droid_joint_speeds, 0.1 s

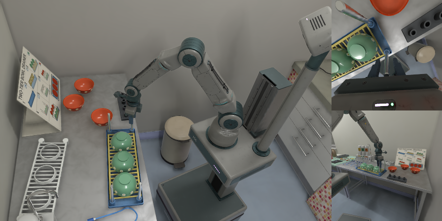R joints 36 33 -5 112 5 35 -3, 418 -305 924, 0 0 -100, -66 -75 0, 36. Torso joints 565. Base. Camera 845 584 2047, -40 -56 -72, -87 47 11

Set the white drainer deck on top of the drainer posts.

[-0.01, -0.07, -0.01, 0.00, -0.01, 0.07, 0.01, 0.67, 0.003, 0.000, 0.000, 0.00]
